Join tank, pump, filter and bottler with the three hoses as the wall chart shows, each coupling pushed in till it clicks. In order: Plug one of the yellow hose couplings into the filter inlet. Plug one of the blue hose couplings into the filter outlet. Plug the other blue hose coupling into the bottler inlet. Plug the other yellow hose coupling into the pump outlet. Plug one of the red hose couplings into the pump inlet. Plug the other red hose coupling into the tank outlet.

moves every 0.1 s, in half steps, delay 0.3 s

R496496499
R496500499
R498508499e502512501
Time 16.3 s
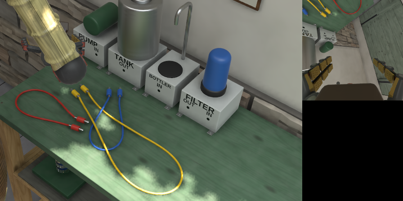C545 R439725528465538586406481470132e414606462

R499518498e502524501
R497528497e500534500
R496536499e502540501
R496546499e508546502
R498548499e510548503
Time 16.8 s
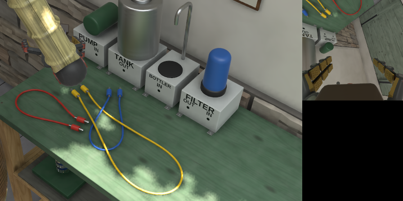C545 R439727528465538586406481470132e415608462

R498546499e508548502
R496542499e502544501
R496538499e500542500
R497536497e500540500
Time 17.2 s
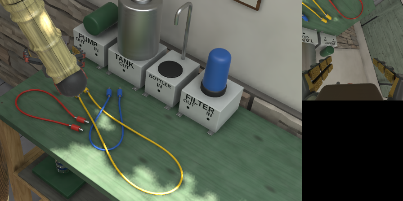C545 R439737528465538586406481470132e416618462

R499538498e502542501
R498536499e500542500
R498538499e501542502
R496538499e502540501
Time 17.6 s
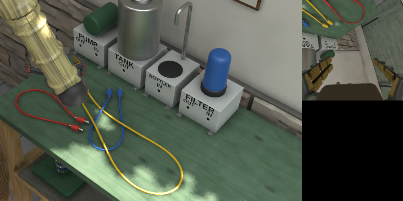C545 R439747528465538586406481470132e416629462

R496536499e502540501
R498534499e500538500
R499536498e502540501
R499536498e500540500
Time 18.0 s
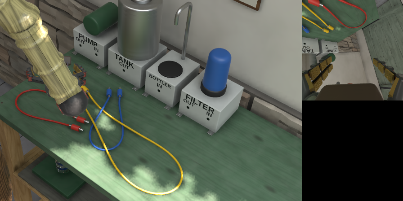C545 R439755528465538586406481470132e416636462

R498534499e500540500
R496534499e499538502
R496534499e502538501
R498536499e502538501
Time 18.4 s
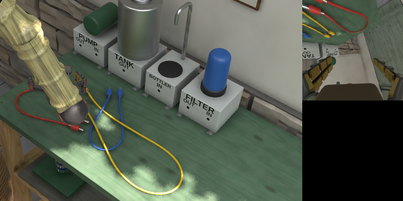C545 R439765528465538586406481470132e416646462

R498536499e502540501
R498536499e502540501
R499532498e498536499
R499524498e494532500
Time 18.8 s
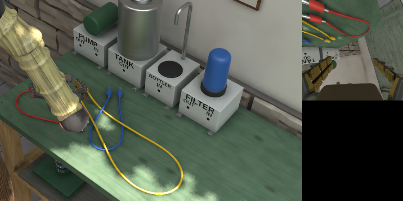C545 R439772528465538586406481470132e416652462

R496514499e492524500
R496504499
hold
hold
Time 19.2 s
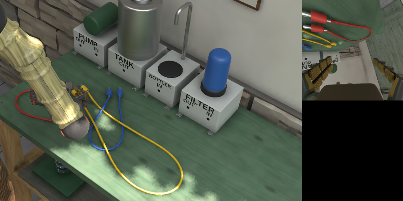C545 R439779528465538586406481471132e414661462

R498500499
hold
R498498499501500498460
R498498499502498494460
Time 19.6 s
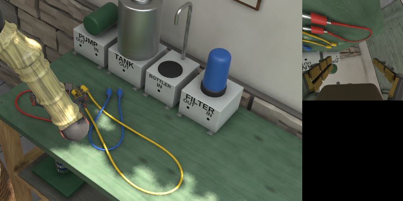C545 R439780528465538586406481470132e414661462

R498498501502494486460
R498500506503488474500
R497500510502482461500
R499502512504472447500
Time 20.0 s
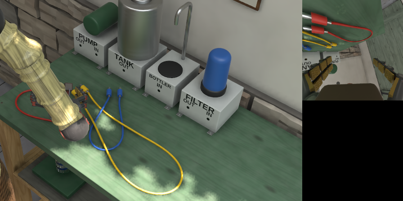C545 R439780528466539586406483470132e414661462

R501504513504466437460
R500506515506460431460
R502506515506454429460
R502506515506450429460
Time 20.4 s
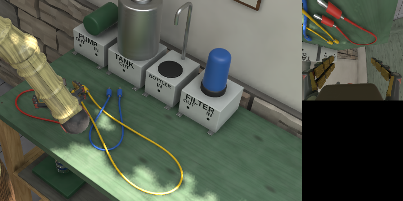C545 R439781530465546582410510457118e410659463

R504508516506448431460
R505508514505446433460
R507508514505444435460
R509508513506440438468
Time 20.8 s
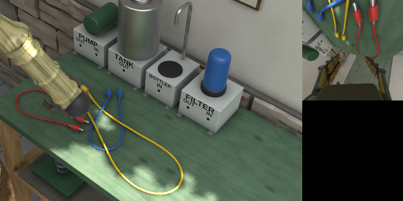C545 R440783534467561572452555432077e402657466

R509508513506438439500
R511508513503436443500
R510508515502434445500
R512508516504430447500
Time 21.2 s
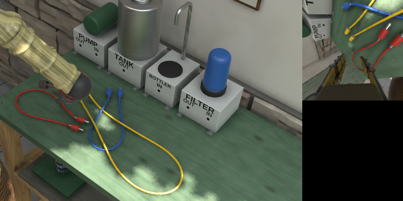C545 R442785537469573562514567427041e398658469

R513506514503428451500
R517506515500428452500
R516506517500426454500
R516504519501424459500
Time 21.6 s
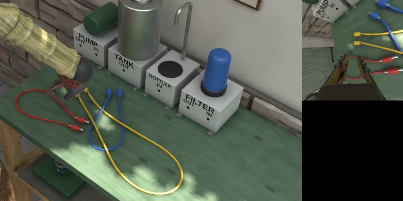C545 R444787541472582551564555447032e397658471

R516504519500422463500
R517504521499422465500
R517504521498422468500
R513502520497428474500
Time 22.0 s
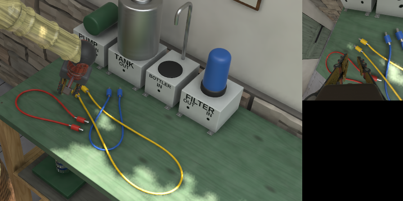C545 R448789545476590537596528493032e397659475

R512502518495438478500
R509502513498452485500
R506500510499466489500
R501500504500482494500
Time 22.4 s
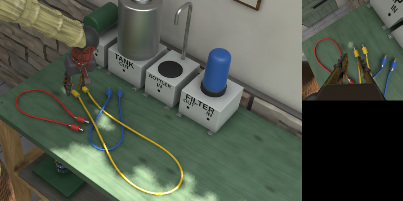C545 R452791550481596521585505553032e400662483

R499498502499492496500
hold
hold
hold
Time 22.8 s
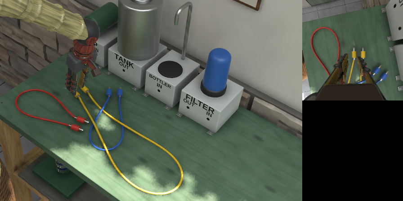C545 R453792552484597516572501569032e400663485

hold
hold
R497494497
hold
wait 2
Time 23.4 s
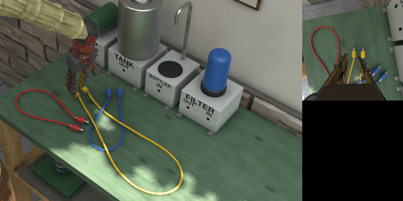C545 R453791552484598516571500570032e400663485

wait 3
R499498502502502501500
R501502504502504501500
R501508504500504500500
R501514504500504500500
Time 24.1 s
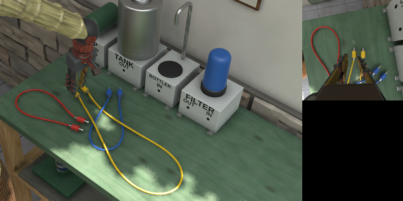C545 R453791552484598516571500570032e400663485

R499520504
R498524499
R498526499
R499526498
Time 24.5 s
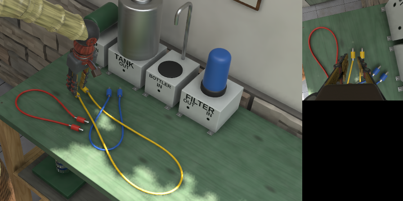C545 R454793553485597517573500568032e401664486

R496522499
R496516499
R498508499
R499504498
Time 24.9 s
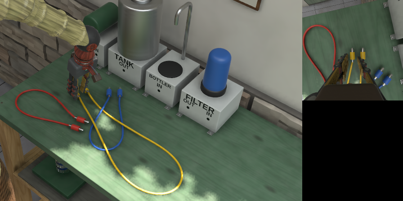C545 R454800553484597517573500568032e404667488

hold
hold
R499500498
R499502498500500500469
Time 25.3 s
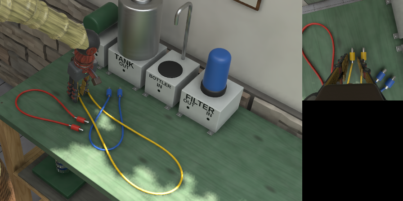C545 R454802553485597517573500568032e404667489

hold
hold
hold
hold
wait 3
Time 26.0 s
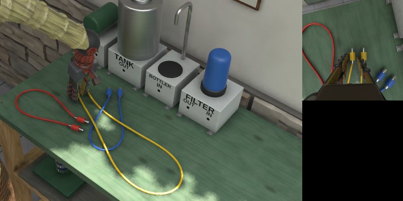C545 R454803553484597516574501568028e405667489

hold
hold
hold
hold
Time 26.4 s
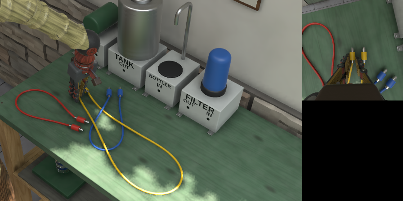C545 R454803553484597516574501568018e405667489

R498498499
R498488499
R500474500
R503448497500502500500
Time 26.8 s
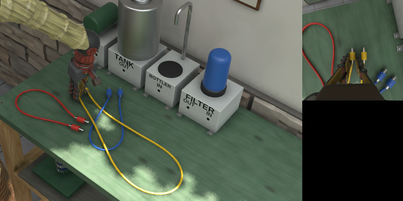C545 R454803553484597516574500568017e405667489

R510426492498506499500
R527410482498512499500
R547406473498518499500
R570418463496526499500
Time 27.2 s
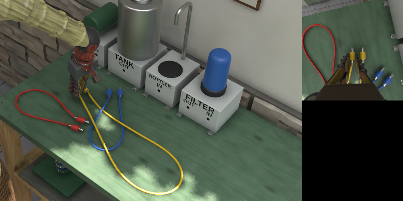C545 R455796553485597517574500567017e401664486

R589438453494534498500
R604464445494540498500
R613484441496544499500
R616494438497546497500
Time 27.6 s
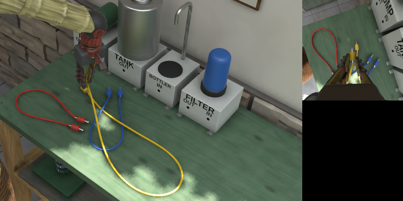C545 R464779548488598517582500557017e400659481

R616496438497546497500
R613496439497546495500
R613498441497546495500
R615498440499546496500
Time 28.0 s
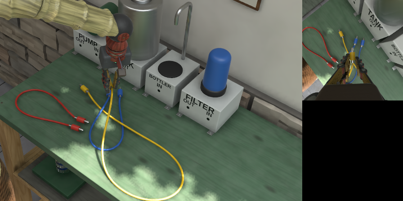C545 R488775536493598518596502529017e410661479

R615500440501546496500
R615506440501548496500
R615512442501546496500
R611522447501544496500
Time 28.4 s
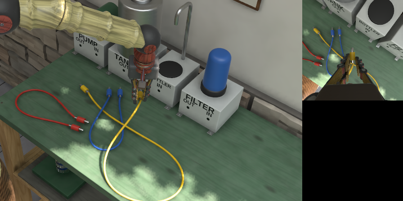C545 R516775522501598518600501492017e426668476

R607534454503542497500
R594548465503536495500
R577556477503528495500
R556550492501518496500
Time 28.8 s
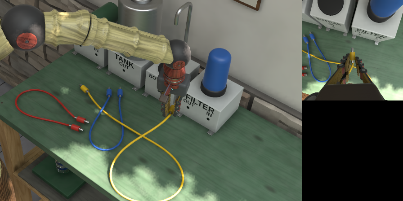C545 R537777512506598518593501463017e437675474

R540540504501512496500
R524526512
R513516514
R506504510
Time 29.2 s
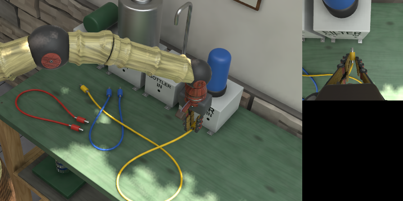C545 R555788507511598518583501445017e450687473

R500500506
hold
hold
hold
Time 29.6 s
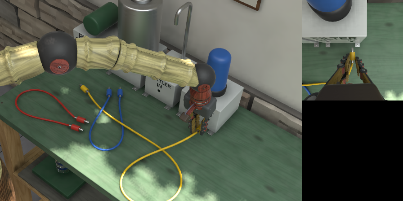C545 R559793510513598518582500442017e453692475

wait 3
R498494499
R499492502500502500500
R500492506
R502494509
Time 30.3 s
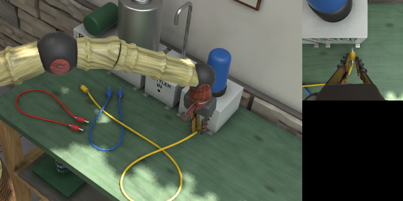C545 R559793510513598518582500443017e453692475

R504494509
R508494510
R507496512
R509496513
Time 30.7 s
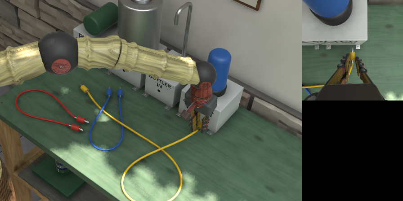C545 R560792512513598518581500442017e453693475

R508496510
R504496507
R503496505
R503496505
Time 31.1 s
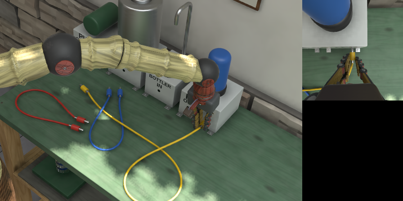C545 R562792515512598518581500442017e456696477

hold
hold
R502494507
R506494510
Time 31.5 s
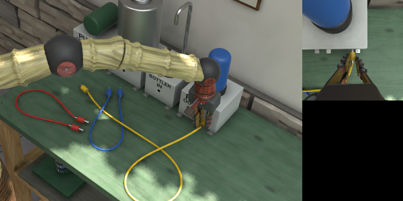C545 R563792515512598518581500442017e456697478

R510494517
R512492518
R513492520
R513492520
R512492518
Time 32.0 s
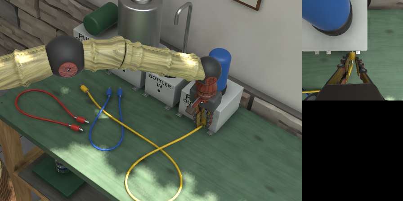C545 R564792516512598517581500442017e458699479

R509492513
hold
hold
R505494505
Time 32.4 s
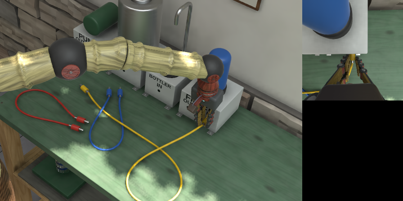C545 R564792517511598516581501442017e459700480

R498496499503500495515
hold
hold
hold
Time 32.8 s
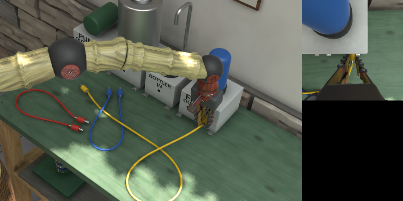C545 R564793517511598517581500442017e458700480

R495492497
hold
hold
hold
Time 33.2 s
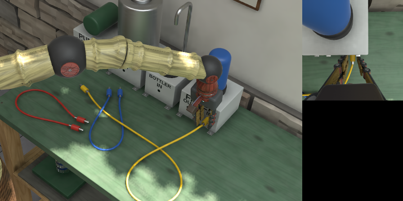C545 R565793518513598517581500442033e457698479

hold
R497492497498500499500
R493484494494500498500
R487474494489500495500
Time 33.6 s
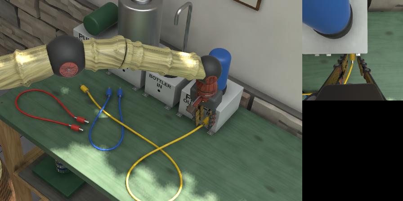C545 R564792517513598518581500442033e457698479

R479466492485500488500
R466462497489498478500
R449462503498494468500
R432468515504488462500
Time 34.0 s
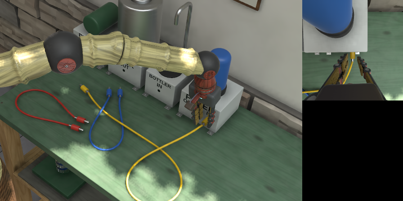C545 R563789517515598512581494442032e455695480

R419476526506484460500
R406486543504478470500
R398492556500474484500
R398496564498472493500
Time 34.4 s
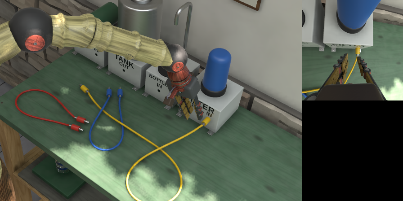C545 R552783519538591513581474447032e437679478

R398498564494472498500
R396504563494472500500
R396508565496472501500
R396516565495472503500
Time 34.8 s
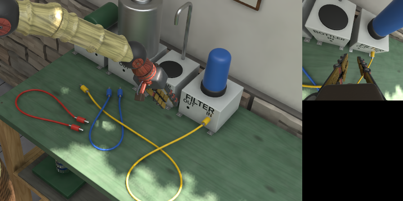C545 R531782530546586522585464462032e419668478

R398522564495472505500
R410528559490474520500
R423530554488474538500
R444526545487478548500
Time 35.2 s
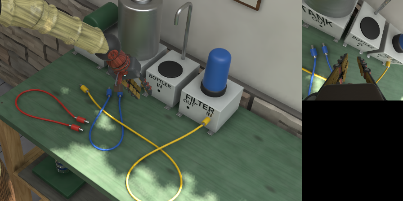C545 R506786546541587527591462484032e406664481

R460520533491482549500
R476512519496488538500
R488506507502492523500
hold
